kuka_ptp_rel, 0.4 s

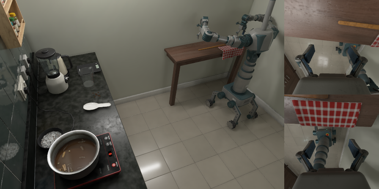R joints 102 43 -81 129 -78 98 -92, 360 -131 182, 0 0 -100, 0 -100 0, 96. L joints 115 64 -98 102 100 -97 37, 481 363 200, 0 0 -100, 0 -100 0, 96. Torso joints 274. Base. Camera -1195 1925 1271, 67 -31 -67, -43 -90 0

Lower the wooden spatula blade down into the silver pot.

R: PTP_REL {A1 -0.06, A2 -0.04, A3 -0.04, A4 -0.07, A5 -0.01, A6 0.01, A7 -0.03}
L: PTP_REL {A1 -1.40, A2 -2.36, A3 0.46, A4 0.53, A5 0.00, A6 1.11, A7 -3.21}
